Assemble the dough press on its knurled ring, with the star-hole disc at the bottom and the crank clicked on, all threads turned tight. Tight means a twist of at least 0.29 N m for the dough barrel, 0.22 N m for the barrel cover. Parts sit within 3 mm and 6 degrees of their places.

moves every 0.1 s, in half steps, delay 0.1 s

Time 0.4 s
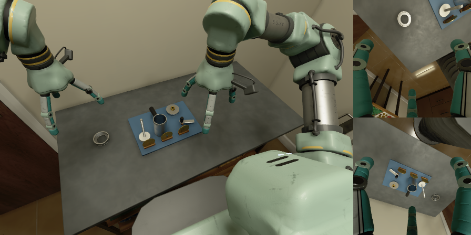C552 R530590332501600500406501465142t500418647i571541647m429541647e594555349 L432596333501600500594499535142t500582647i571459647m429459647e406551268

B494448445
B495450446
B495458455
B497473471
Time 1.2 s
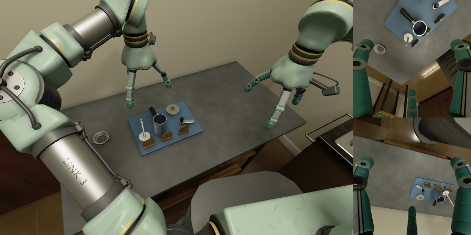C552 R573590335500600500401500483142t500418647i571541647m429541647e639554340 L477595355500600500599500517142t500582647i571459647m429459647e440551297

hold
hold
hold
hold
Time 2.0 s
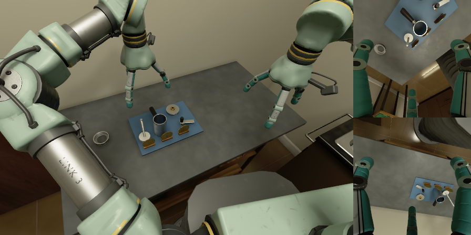C552 R574590336500600500401500483142t500418647i571541647m429541647e641555340 L478595355500600500599500517142t500582647i571459647m429459647e441551298

R505498497
R507498498 L505500497500504500500t500494500i495503500m505503500
R513498503500504500500 L508510496501512498500t500488500i489506500m511506500
R522498511500508500500 L512526494504528495500t500489500i490506500m510506500
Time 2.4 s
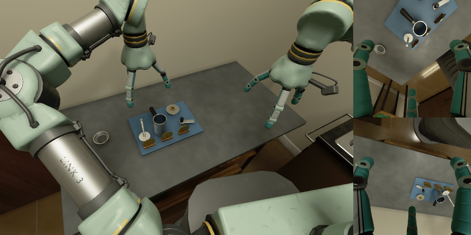C552 R575590336500600500401500483142t500418647i571541647m429541647e640555340 L479595355500600500599500516141t500578647i568461647m432461647e441551298

R542498521500516500500 L525552492506552492500t500491500i491505500m509505500
R558498530500522500500 L536572491508574491500t500494500i490506500m509506500
R570498534500526500500 L544590490510590490500t500495500i490506500m510506500
R570498534500526500500 L550598489513598490500t500495500i491505500m509505500
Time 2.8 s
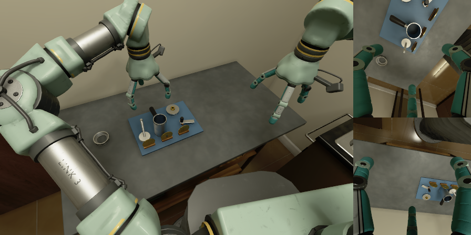C552 R582590340500600499400500492142t500418647i571541647m429541647e646556338 L483604355504600502599496486113t500566647i555468647m445468647e438556298

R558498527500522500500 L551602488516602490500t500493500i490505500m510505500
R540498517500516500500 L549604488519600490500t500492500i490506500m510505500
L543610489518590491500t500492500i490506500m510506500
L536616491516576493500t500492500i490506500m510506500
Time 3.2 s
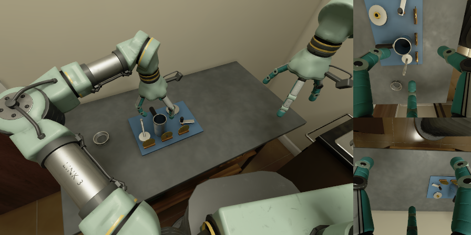C552 R591591345499600499400500505142t500418647i571541647m429541647e655557333 L491621353512599506575495434090t500558647i543475647m456474647e435566299

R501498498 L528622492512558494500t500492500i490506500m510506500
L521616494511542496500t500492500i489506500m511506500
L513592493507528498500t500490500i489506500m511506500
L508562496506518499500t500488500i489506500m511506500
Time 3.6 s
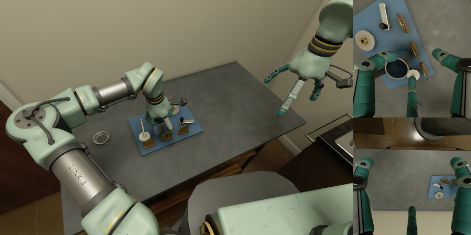C552 R591591345500600499400500505142t500418647i571541647m429541647e656557333 L496641353518598508549499413065t500548647i532482647m468481647e433579301

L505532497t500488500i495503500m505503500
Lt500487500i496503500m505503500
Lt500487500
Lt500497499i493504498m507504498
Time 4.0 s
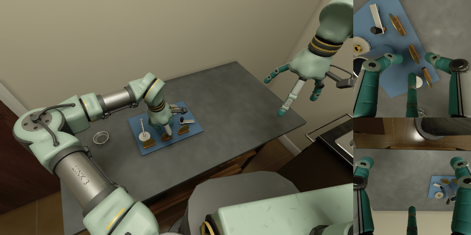C552 R591591345500600499400500505142t500418647i571541647m429541647e656557333 L497647352518598509544500410042t500533647i524486647m476486647e433583301

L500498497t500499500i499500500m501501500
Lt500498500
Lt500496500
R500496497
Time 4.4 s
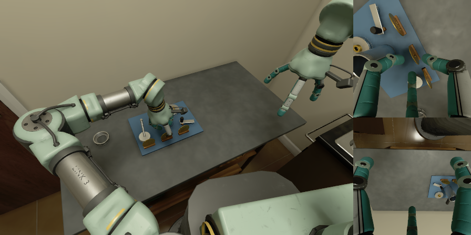C552 R591591345500600499400500505142t500418647i571541647m429541647e656557333 L497647352518598509544500410036t500528647i522487647m479488647e433583301

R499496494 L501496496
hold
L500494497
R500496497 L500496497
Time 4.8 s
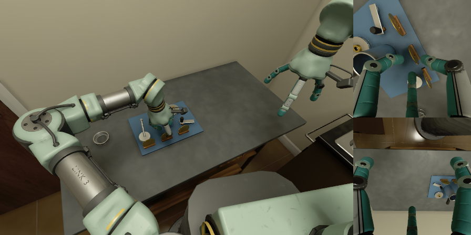C552 R591590345500600499400500505142t500418647i571541647m429541647e656556333 L497647352518598509544500410035t500526647i522487647m478487647e433583301

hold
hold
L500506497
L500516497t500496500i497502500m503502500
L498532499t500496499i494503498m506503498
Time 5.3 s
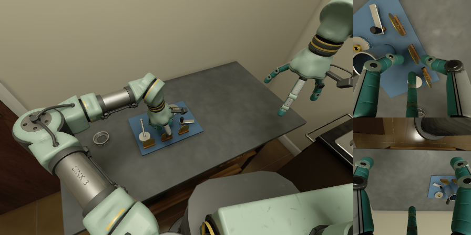C552 R591590345500600499400500505142t500418647i571541647m429541647e656556333 L497647352518598509544500410035t500526647i522487647m478487647e433583301

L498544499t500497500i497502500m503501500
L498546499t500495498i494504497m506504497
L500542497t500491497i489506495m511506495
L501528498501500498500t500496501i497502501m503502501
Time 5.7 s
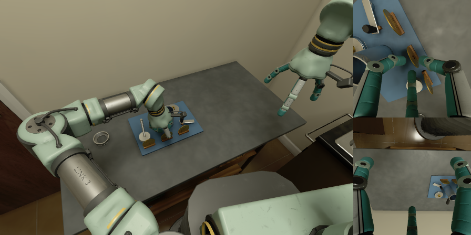C552 R591590345500600499400500505142t500418647i571541647m429541647e656556333 L496654352518598509544500410026t500522646i518490646m483490646e433587301

L500518497
Lt500499502i501499503m499500503
L500500497t500496501i497502501m503502501
Lt500495500i496503500m504503500
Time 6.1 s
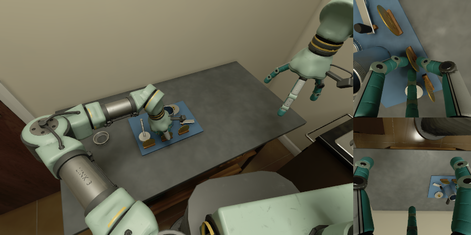C552 R591590345500600499400500505142t500418647i571541647m429541647e656556333 L496658352519598509544500410017t500517647i514492647m486492647e433590301

Lt500494500i495503500m505503500
Lt500494500i495503500m505503500
Lt500494500i495503500m505503500
Lt500499499i495503499m501501499
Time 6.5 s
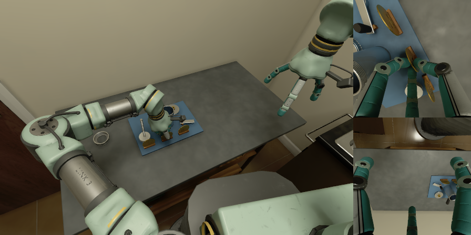C552 R591590345500600499400500505142t500418647i571541647m429541647e656556333 L496658352519598509544500410005t500511647i510494647m491495647e433590301

Lt500495497i495503497m505503497
L501496498t500489494i489507492m512508492
L501490498t500483491i483511487m519511487
L501480498t500482490i482512486m520512486
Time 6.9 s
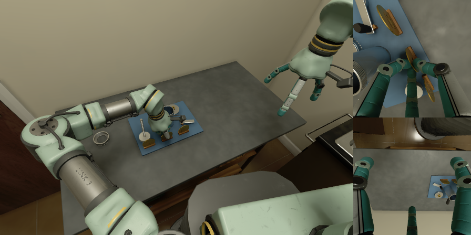C552 R591590345500600499400500505142t500418647i571541647m429541647e656556333 L496658352519598509544500410001t500509647i506495646m493495647e433590301

L500468497m519512486
L497450497
L494428498i482511486
L486404499500496500500
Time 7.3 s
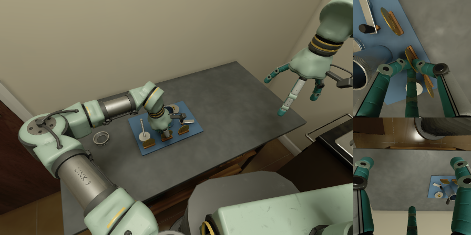C552 R591590345500600499400500505142t500418647i571541647m429541647e656556333 L496654352519598509544500410000t500508647i506496646m495496646e432587301

L474382497500492497500
L453374495499480492500
L428376493501462483500
L405390490499444473500
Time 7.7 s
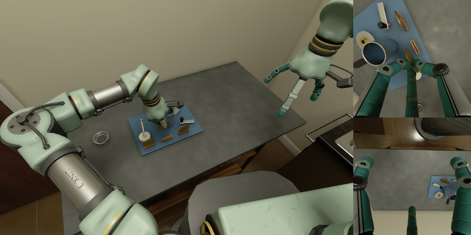C552 R591590345500600499400500505142t500418647i571541647m429541647e656556333 L492637352520597510548499412000t500508646i505496646m495496646e430579297

L390410490497428466500
L382436489493420461500
L384462491491418457500
L385490492490420456500
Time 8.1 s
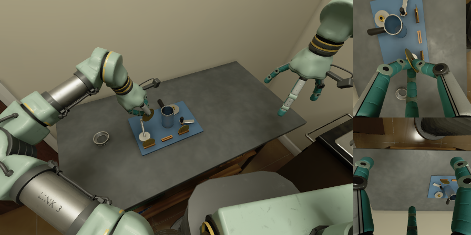C552 R591590345500600499400500505142t500418647i571541647m429541647e656556333 L476621351531593518575488435000t500508646i505496646m495496646e421577281

L388516491488422454500
L391540491484426453500
L394562491482430452500
L398580492481434451500
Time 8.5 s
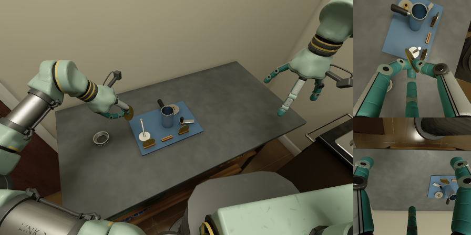C552 R591590345500600499400500505142t500418647i571541647m429541647e656556333 L457622350544585529589462475000t500508646i505496646m495496646e415584266

L400590493481438451500
L401594492478440451500
L401594492478444451500
L404592491479452457500
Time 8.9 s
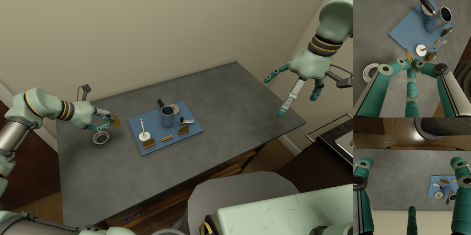C552 R591590345500600499400500505142t500418647i571541647m429541647e656556333 L441636350555574538577437512000t500508646i505496646m495496646e413591257

L405590493483462463500
L417580494487474474500
L436562497
L460540496497494495500
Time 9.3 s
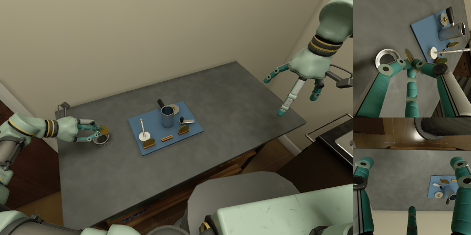C552 R591590345500600499400500505142t500418647i571541647m429541647e656556333 L425651349561565544555424535000t500508646i505496646m495496646e413598258

L481518498
hold
hold
hold
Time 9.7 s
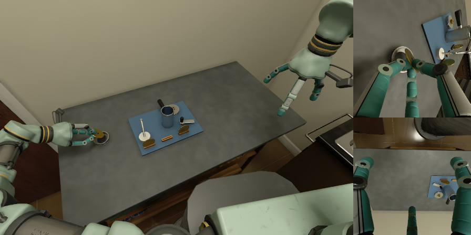C552 R591590345500600499400500505142t500418647i571541647m429541647e656556333 L419656349562564545552423538000t500508646i505496646m495496646e414600261

hold
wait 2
L504496498
L507494498
hold
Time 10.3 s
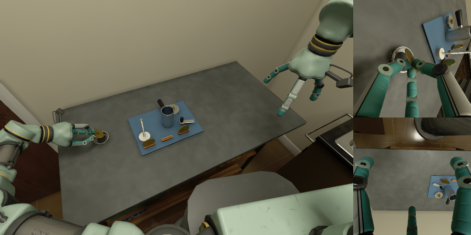C552 R591590345500600499400500505142t500418647i571541647m429541647e656556333 L419657349562564545552424538000t500508646i505496646m495496646e414600261

hold
hold
hold
L503502500501500498500
L503508500503500497500
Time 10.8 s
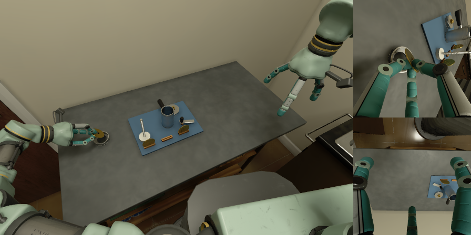C552 R591590345500600499400500505142t500418647i571541647m429541647e656556333 L420656349562564545552424538000t500508646i505496646m495496646e414600261

L506518499505500494500
L506524499506500492500
L506528499e506514518
L506528499504500495500
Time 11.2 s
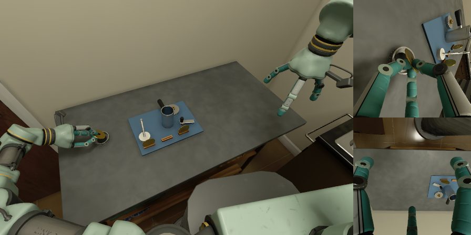C552 R591590345500600499400500505142t500418647i571541647m429541647e656556333 L420660349564561546549421536000t500508646i505496646m495496646e415602262

L507522501
L509516502
L509510502
Lt500484491i482511487
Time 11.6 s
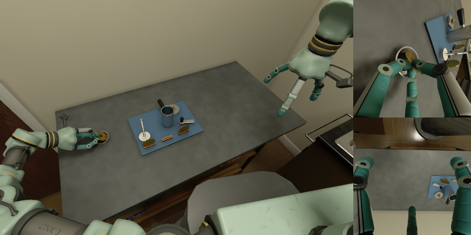C552 R591590345500600499400500505142t500418647i571541647m429541647e656556333 L421664350565560547548420535000t500508646i505496646m495496646e415604264

Lt500490493i488508491m512508490
Lt500500498i500501498m501502497
Lt500507500i508497501m492497501
L504496498t500508500i508496501m492496501
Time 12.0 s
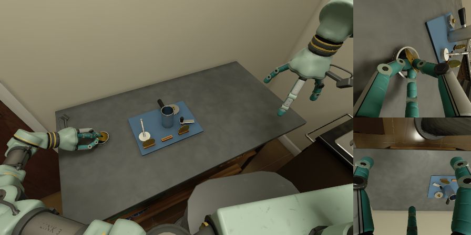C552 R591590345500600499400500505142t500418647i571541647m429541647e656556333 L421665350565560547548420535001t500510646i506495645m494495645e415605264

Lt500507501
Lt500503501i504498501
hold
L503496497t500499500
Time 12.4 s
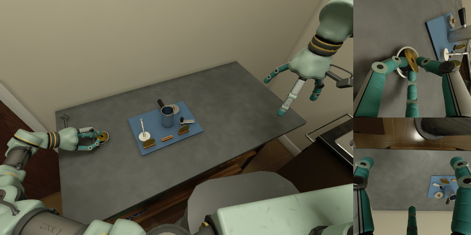C552 R591590345500600499400500505142t500418647i571541647m429541647e656556333 L421665350565560547548420535017t500517647i514492647m486492646e415604264

L497490495
L490484490
L481470482
L473454476t500504500i504498500m496498500
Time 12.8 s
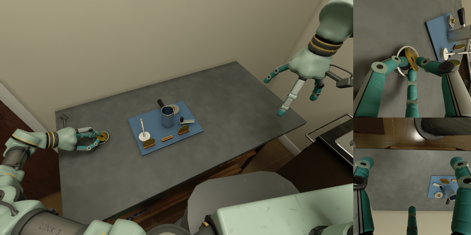C552 R591590345500600499400500505142t500418647i571541647m429541647e656556333 L420663349565560547548420535017t500517647i514492647m486492646e415604264

L472436474t500512500i511494500m489494500
L473424476t500520500i517490500m482490500
L480428481t500517500i515491500
L487440487
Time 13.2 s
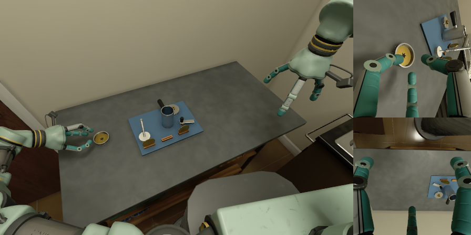C552 R591590345500600499400500505142t500418647i571541647m429541647e656556333 L415654345565560547548420535045t500531647i526485647m474485647e414600260

L494462492
Lm498499500
hold
hold
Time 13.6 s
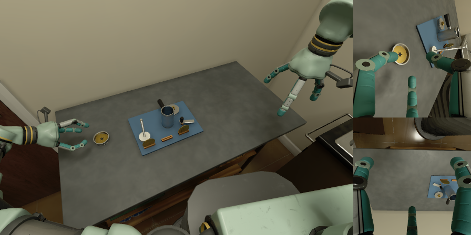C552 R591590345500600499400500505142t500418647i571541647m429541647e656556333 L414648344565560547548420535059t500538647i533481647m468481646e413598259

L516490503497498500500t500504500i503498500m497498500
L532484508493494499500t500512500i511494500m489494500
L556472517481486498500t500512500i511494500m489494500
L572464523470478496500
L584458527458468494500
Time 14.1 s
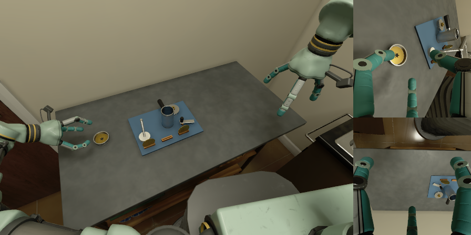C552 R591590345500600499400500505142t500418647i571541647m429541647e656556333 L417647346564561547547421540077t500547647i540477647m460477647e413596257

L585458528450458495500
L587458530444452496500t500501500
L587458530443446497500
L588456531443444497500
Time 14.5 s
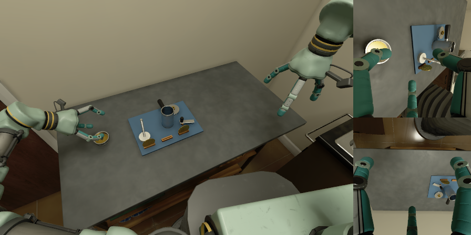C552 R591590345500600499400500505142t500418647i571541647m429541647e656556333 L430641350556571541534434568084t500550647i544475647m456475646e413592257

L588456531444440499500
L590456532446436500500e519462572
L593456532448432501500e526454586
L597456533448428504500
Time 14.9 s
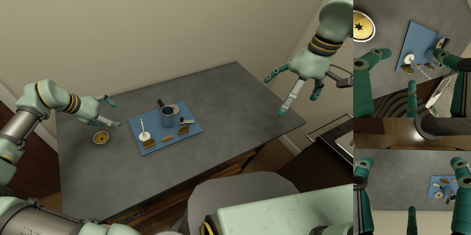C552 R591590345500600499400500505142t500418647i571541647m429541647e656556333 L444635356545583533507460591085t500551647i544475647m456475646e414588265

L599458534449426505500
L602462534451422509500
L602466534454420512500
L605478536457416514500
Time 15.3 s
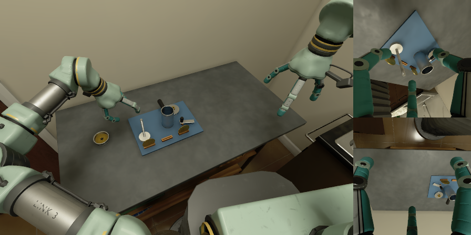C552 R591590345500600499400500505142t500418647i571541647m429541647e656556333 L459628361531592523468487594085t500551647i544475647m456475646e420579280

L606492538460414517500
L609512537464412519500
L609528537467414522500
L609542537475424521500
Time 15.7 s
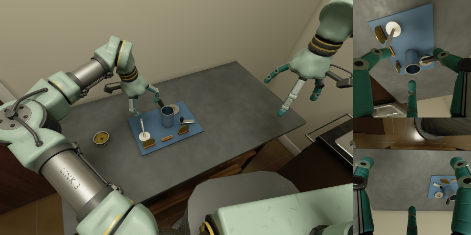C552 R591590345500600499400500505142t500418647i571541647m429541647e656556333 L476627367514598511428503570085t500551647i544475647m456475646e433572299

L605548536482440519500
L588542528490462512500
L566532520
L536518509
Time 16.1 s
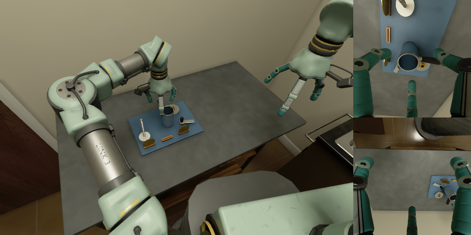C552 R591590345500600499400500505142t500418647i571541647m429541647e656556333 L493634374500600500408500538085t500551647i544475647m456475646e451572316

L516506503501498498500
hold
L500498497
hold
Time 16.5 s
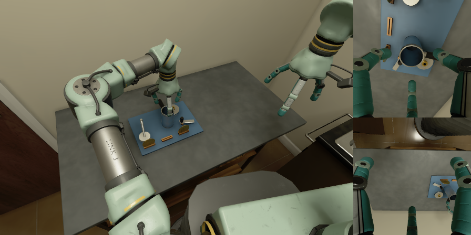C552 R591590345500600499400500505142t500418647i571541647m429541647e656556333 L498637375500600500406500535085t500551647i544475647m456475646e455574319

hold
hold
hold
L497498495
hold
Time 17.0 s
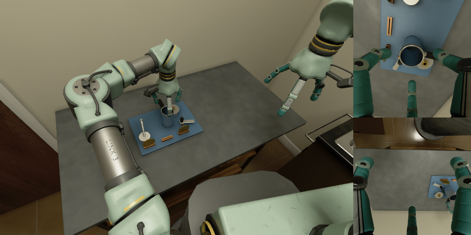C552 R591590345500600499400500505142t500418647i571541647m429541647e656556333 L498637375500600500406500535085t500551647i544475647m456475646e455574319

hold
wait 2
L500506497
L500514497t500496500i497502500m504502500
L501530496t500495500i496503500
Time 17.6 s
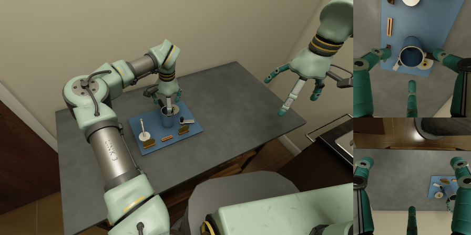C552 R591590345500600499400500505142t500418647i571541647m429541647e656556333 L497637375500600500406500535085t500551647i544475647m456475646e454574319

L501542496m504502500
L501546496t500499500i499501500m501501500
L501542496t500491498i488506498m512507498
L500528497t500497500i497501500m503502500
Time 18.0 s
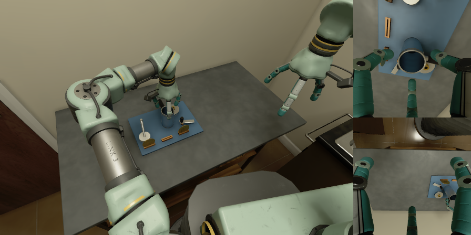C552 R591590345500600499400500505142t500418647i571541647m429541647e656556333 L498643375500600500406500535076t500546647i540477647m460477646e454578319

L500516497t500490500i491505500m508505500
Lt500494500i495503500m505503500
Lt500479494i474515490m525515491
Lt500498500i498501500m502501500
